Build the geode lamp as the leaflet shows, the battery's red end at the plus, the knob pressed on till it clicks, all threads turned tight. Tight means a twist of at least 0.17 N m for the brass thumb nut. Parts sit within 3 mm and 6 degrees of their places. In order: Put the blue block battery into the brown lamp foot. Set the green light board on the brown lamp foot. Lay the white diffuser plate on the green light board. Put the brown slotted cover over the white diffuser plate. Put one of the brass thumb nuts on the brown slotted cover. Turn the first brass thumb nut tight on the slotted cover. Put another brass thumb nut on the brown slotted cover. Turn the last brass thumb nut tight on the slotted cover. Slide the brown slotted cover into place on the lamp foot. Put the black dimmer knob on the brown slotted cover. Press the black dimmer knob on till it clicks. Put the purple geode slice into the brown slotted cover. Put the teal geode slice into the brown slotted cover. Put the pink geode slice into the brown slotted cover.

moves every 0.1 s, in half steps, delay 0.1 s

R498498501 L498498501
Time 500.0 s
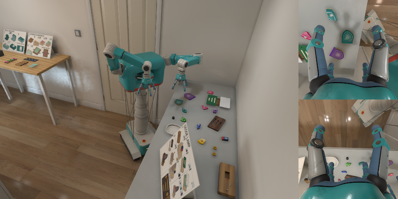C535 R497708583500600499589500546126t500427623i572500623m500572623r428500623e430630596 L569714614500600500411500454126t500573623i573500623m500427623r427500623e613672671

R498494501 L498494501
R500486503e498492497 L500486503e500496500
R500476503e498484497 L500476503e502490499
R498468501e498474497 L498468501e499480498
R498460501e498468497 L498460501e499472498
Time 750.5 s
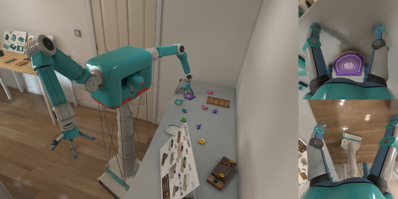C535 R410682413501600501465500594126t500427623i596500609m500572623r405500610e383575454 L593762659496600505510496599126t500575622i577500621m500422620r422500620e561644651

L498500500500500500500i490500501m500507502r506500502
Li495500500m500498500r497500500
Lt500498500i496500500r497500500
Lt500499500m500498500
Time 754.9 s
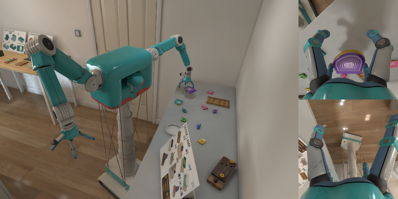C535 R410682413501600501465500594126t500427623i596500609m500572623r405500610e383575454 L593743659500600500510500599119t500561623i561500623m500429620r429500621e557627656

B520499467
R504500496 L506498492 B530499451
R502500496 B537499440
L504498498 B542500431
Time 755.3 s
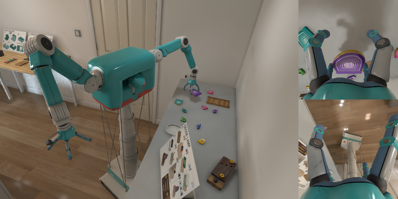C535 R406682411501600500472500596126t500427623i596500609m500572623r405500610e382575453 L607743642500600499518501598119t500561623i561500623m500429620r429500621e570627642

B544498424
B542496428
B537496436
B530495454
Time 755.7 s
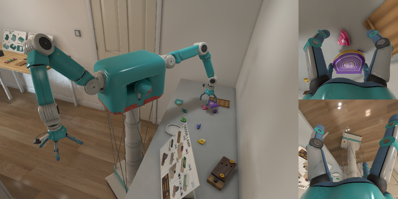C535 R394682411501600500491500600126t500427623i596500609m500572623r405500610e379575458 L637743598500600500537500593119t500561623i561500623m500429620r429500621e601627605

R498496505 L496498508 B521494478
R499496503 L495498509 B510492501
R498498501 L495496509
hold
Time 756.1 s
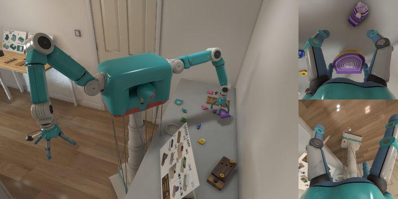C535 R389682412501600501502499600126t500427623i596500609m500572623r405500610e378575461 L650744572499600500547500589119t500561623i561500623m500429620r429500621e614627584

hold
hold
hold
hold
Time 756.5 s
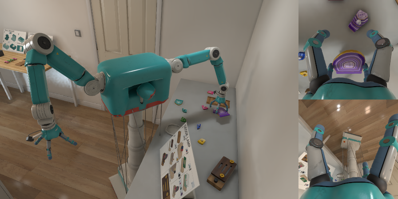C535 R389682413501600500501500600126t500427623i596500609m500572623r405500610e378575460 L649744575500600500546500589119t500561623i561500623m500429620r429500621e613627585

hold
hold
hold
B500500500
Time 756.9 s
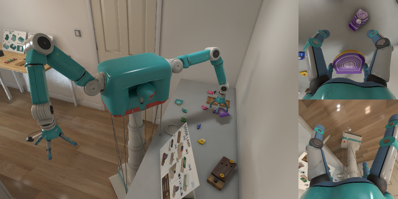C535 R389682412501600500501500600126t500427623i596500609m500572623r405500610e378575460 L649743575500600500546500589119t500561623i561500623m500429620r429500621e613627585

L499498498
L499494487495508498500
L499490470490516495500
L498484449481526490500
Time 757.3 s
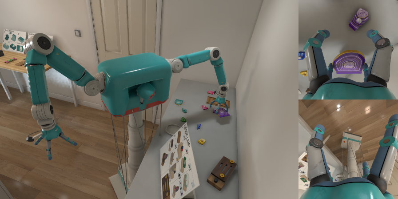C535 R389682413501600500501500600126t500427623i596500609m500572623r405500610e378575460 L649743574500600498548501588119t500561623i561500623m500429620r429500621e613627585

L495482431475534486500
L492478419474540482500
L491476411474546476500
L489476406474548472500
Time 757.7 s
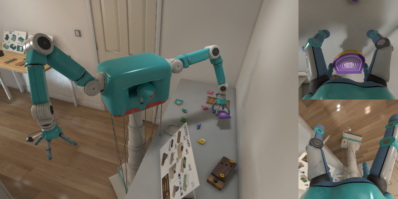C535 R389682412501600500501500600126t500427623i596500609m500572623r405500610e378575460 L648740559508598481568509573119t500561623i561500623m500429620r429500621e612624586

L488476404475546469500
L486474403476546466500
L483474401479546463500
L481474400483546457500
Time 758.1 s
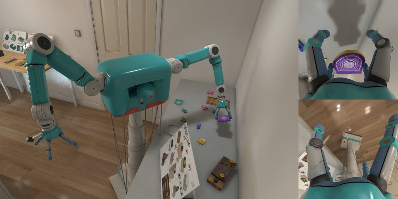C535 R389682412501600500501500600126t500427623i596500609m500572623r405500610e378575460 L646735538519589459590500543119t500561623i561500623m500429620r429500621e612624587

L479474397486544452500
L478472395489542449500
L475472396494540446500e512536482
L475472396500536444500e515544473
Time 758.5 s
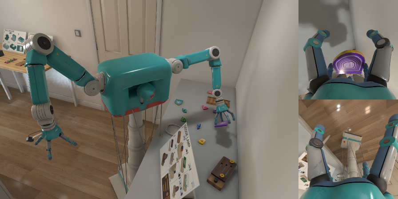C535 R389682412501600500501500600126t500427623i596500609m500572623r405500610e378575460 L642729515532575441595470513119t500561623i561500623m500429620r429500621e614628585

L475472396503534441500e518546463
L473470392508532437500e520550452
L473474392512528437500e520552441
L472476395516524436500
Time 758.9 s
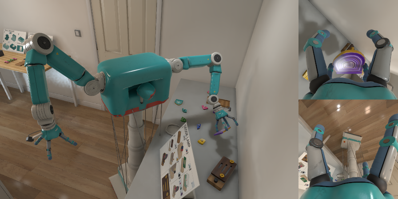C535 R389682412501600500501500600126t500427623i596500609m500572623r405500610e378575460 L637723492545559433573432489119t500561623i561500623m500429620r429500621e617638577

L470476396518522435500
L469478398522520436500
L469482398523518433500
L470486400526514434500
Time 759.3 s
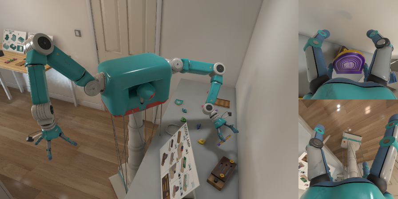C535 R389682412501600500501500600126t500427623i596500609m500572623r405500610e378575460 L631718468559543431530410469119t500561623i561500623m500429620r429500621e620650559

L471488404529512435500
L471494402530510435500e472538384
L473502403529510435500e464534385
L482514408525508443500
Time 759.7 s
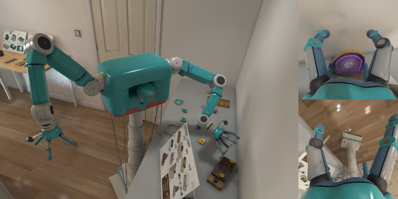C535 R389682412501600500501500600126t500427623i596500609m500572623r405500610e378575460 L625716447570525433481416449119t500561623i561500623m500429620r429500621e617661535

L494526423521504455500
L502526445513504473500
L508526471506502489500
L506516489503500497500
